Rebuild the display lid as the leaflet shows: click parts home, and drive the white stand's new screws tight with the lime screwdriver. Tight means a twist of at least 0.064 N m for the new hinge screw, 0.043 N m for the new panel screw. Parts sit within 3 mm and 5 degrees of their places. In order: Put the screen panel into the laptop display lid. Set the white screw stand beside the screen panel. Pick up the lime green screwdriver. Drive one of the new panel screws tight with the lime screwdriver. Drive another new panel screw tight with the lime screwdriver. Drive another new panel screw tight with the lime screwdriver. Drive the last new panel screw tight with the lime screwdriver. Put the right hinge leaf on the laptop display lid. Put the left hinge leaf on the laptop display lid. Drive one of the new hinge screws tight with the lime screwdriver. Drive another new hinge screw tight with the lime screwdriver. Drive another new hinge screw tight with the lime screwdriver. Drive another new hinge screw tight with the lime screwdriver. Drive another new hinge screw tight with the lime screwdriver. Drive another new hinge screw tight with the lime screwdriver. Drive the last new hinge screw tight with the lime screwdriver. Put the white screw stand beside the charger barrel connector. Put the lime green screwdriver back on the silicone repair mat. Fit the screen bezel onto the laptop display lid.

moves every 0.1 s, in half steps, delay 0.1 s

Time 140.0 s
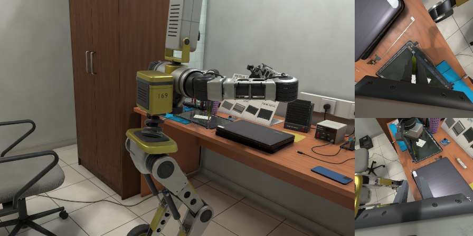C517 R580584622465571561587500550030e600551516 L551619678499600502409498542010e489572711

L496504501499624504500
L496504501499622504500
L497504501497622503500
L497504503496622505500
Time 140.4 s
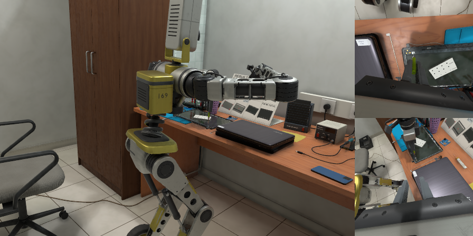C517 R580584622465571561587500550030e600551516 L551619679499600502477498597010e488570711

L497504501499622504500
L497504501499624504500
L497504501499624504500
L499504504497622503500
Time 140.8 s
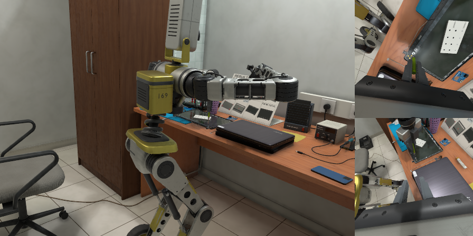C517 R580584622465571561587500550030e600551516 L551619679499600502562499578010e488569712

L499504502499622504500e499492502
L499504502499622504500
L499504502499624504500
L499504502499624504500
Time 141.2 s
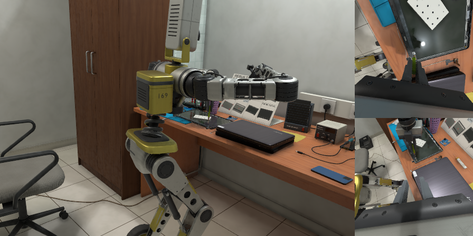C517 R580584622465571561587500550030e600551516 L551619679499600501600501500010e488568712

L499504502499622504500
L499504502499622504500
L500504500499622504500e504488501
L500504500499622504500
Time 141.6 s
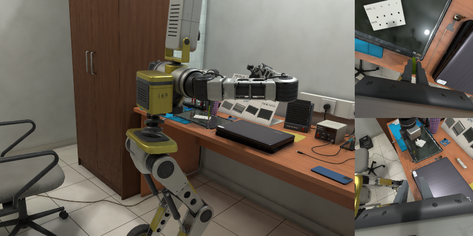C517 R580584622465571561587500550030e600551516 L552619679499600501563502422010e488567712

L500504500499624504500
L498504499499624504500
L498504499499614502500
L498504499499572502500
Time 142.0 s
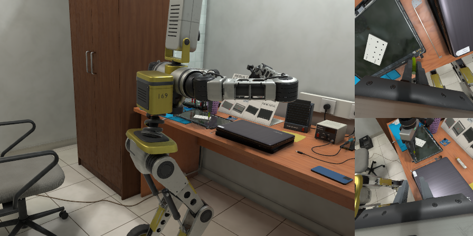C517 R580584622465571561587500550030e600551516 L552619679499600501480501402010e489566712

L499504502499528502500
hold
hold
hold
L497500501
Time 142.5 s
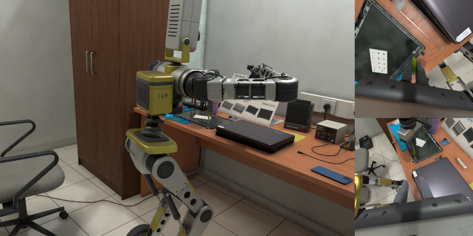C517 R580584622465571561587500550030e600551516 L552619679498600501468500405010e489566712

L497494501502492501500
L500494500503450499500
L500496500503406499500
L499500502503386499500
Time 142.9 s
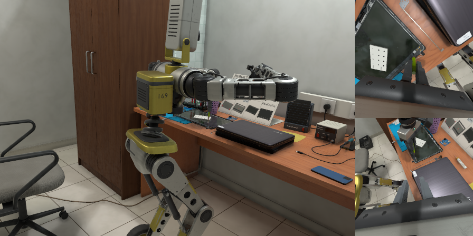C517 R580584622465571561587500550030e600551516 L552618679498600502493502400010e489566712

L499500502503380499500
L499500502503380497500e497496501
L499500502503380497500
L498500499501380496500
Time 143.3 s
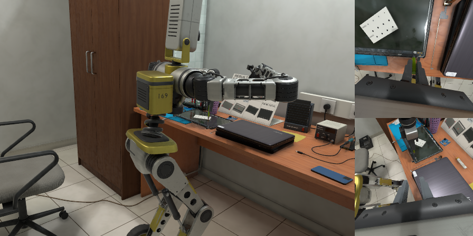C517 R580584622465571561587500550030e600551516 L551618679498600502573503432010e489566712

L498500499501378498500
L498500499503378499500
L498500499503380497500
L498500499503380497500
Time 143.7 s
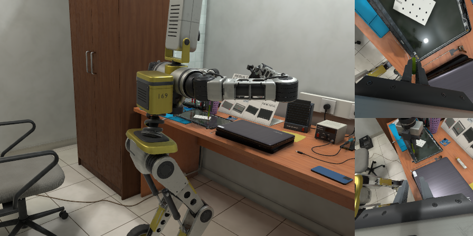C517 R580584622465571561587500550030e600551516 L551618679498600502599502515010e488568712

L498500499503380499500
L501500498503380499500
L501500498503380497500e500500500
L499500497503378497500
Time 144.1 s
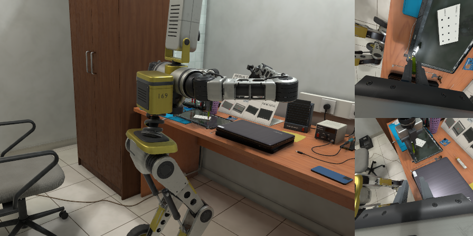C517 R580584622465571561587500550030e600551516 L551618679498600502550500587010e489569712

L499500497503378497500
L501500498501380498500
L503500499501380498500
L503500499503380499500
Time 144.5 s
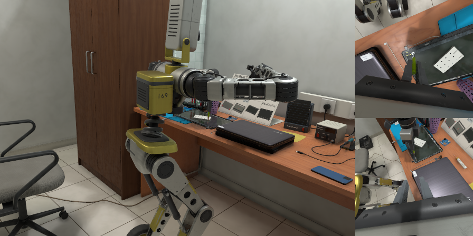C517 R580584622465571561587500550030e600551516 L551618679498600501463498593010e488570711

L501500498504380499500e502498501
L502500501503380497500
L502500501503378497500
L500500500503378499500
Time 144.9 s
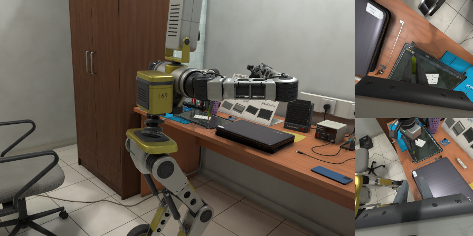C517 R580584622465571561587500550030e600551516 L551618678498600502404498529010e489571711

L502500501503380499500
L502502501503380499500
L502502501503388499500
L502504501501430498500
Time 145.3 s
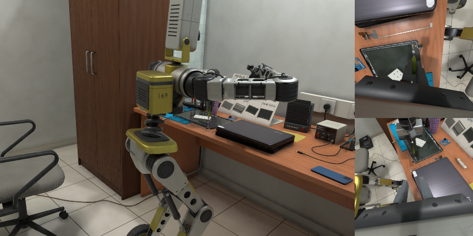C517 R580584622465571561587500550030e600551516 L552618679498600502418499443010e490573711

L500508500501474498500
hold
L499504502500508500500
L499504502499550502500
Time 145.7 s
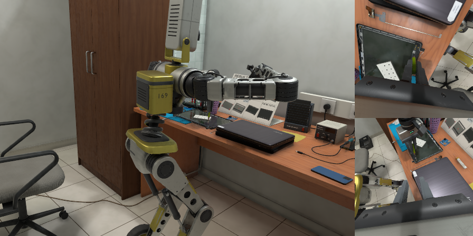C517 R580584622465571561587500550030e600551516 L552619679498600502431500428010e489573711

L498504499497596501500
L498504499497618501500
L498504499499622504500e501488503
L496504499499622504500
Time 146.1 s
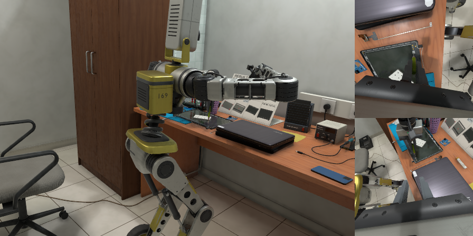C517 R580584622465571561587500550030e600551516 L552619678499600502401499488010e489572711

L496504501497622503500
L496504501497624503500
L496504501497624503500
L496504501499624504500
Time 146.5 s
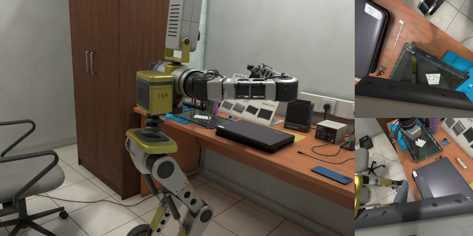C517 R580584622465571561587500550030e600551516 L551619678499600502429498570010e488570711

L496504501499622504500
L497504501499622504500
L497504503499624504500e499488502
L497504503499624504500
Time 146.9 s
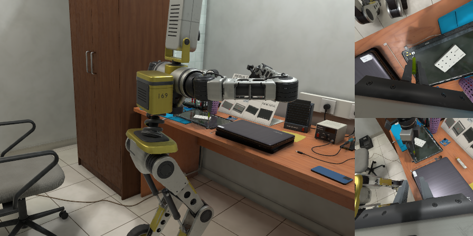C517 R580584622465571561587500550030e600551516 L551619679499600502510498599010e488569712

L497504503499622504500
L499504502498622506500
L499504502498622506500
L499504502499624504500
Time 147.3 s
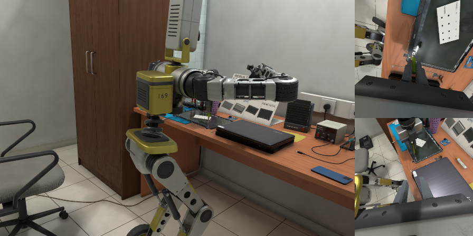C517 R580584622465571561587500550030e600551516 L551619679499600502584500554010e488568712

L499504502499624504500
L499504502499622504500
L499504502499622504500e502490501
L499504502499622504500
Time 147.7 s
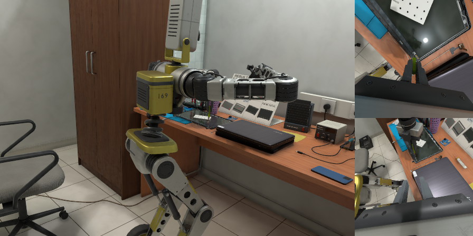C517 R580584622465571561587500550030e600551516 L552619679499600502595502467010e488567712

L499504502499622504500
L500504500499624504500
L498504499499624504500
L498504499499622504500
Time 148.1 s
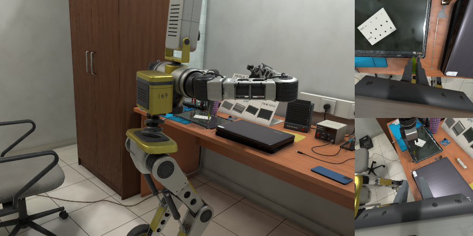C517 R580584622465571561587500550030e600551516 L552619679499600501533502406010e489566712

L498504499499614504500
L498504499499574502500
hold
hold
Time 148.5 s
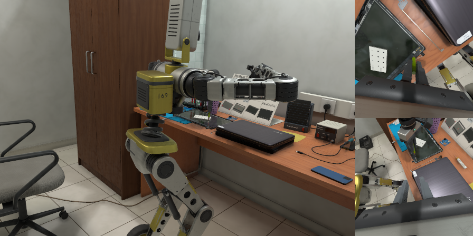C517 R580584622465571561587500550030e600551516 L552619679499600501469501405010e489566712

hold
L499500502
L499494502501494503500
L500494500502452501500e502494501
L500496500503406499500
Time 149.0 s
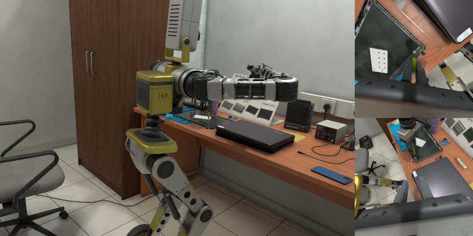C517 R580584622465571561587500550030e600550516 L552618679498600502475501403010e489565712

L499500502503384499500
L499500502501380496500
L499500502503380497500
L497500501503380499500e497498501
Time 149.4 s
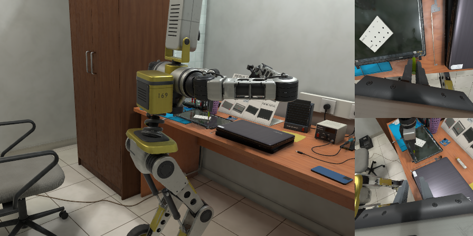C517 R580584622465571561587500550030e600550516 L552618679498600502556502417010e489566712

L498500499501380498500
L498500499503378497500
L498500499503378497500
L498500499503380497500
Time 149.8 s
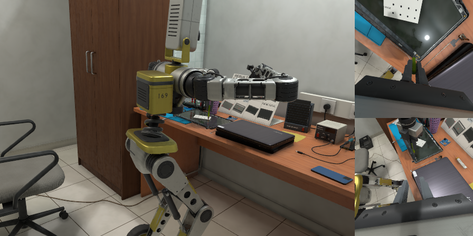C517 R580584622465571561587500550030e600551516 L551618679498600502600502493010e488567712

L498500499503380499500
L498500499501380498500
L501500498503380497500e500502500
L501500498503380497500
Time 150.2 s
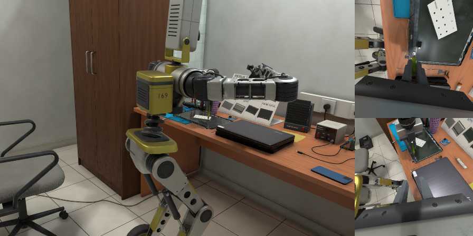C517 R580584622465571561587500550030e600551516 L551618679498600501568500573010e488568712

L501500498503380499500
L499500497503378499500
L501500498503378497500e500502500
L501500498503380497500
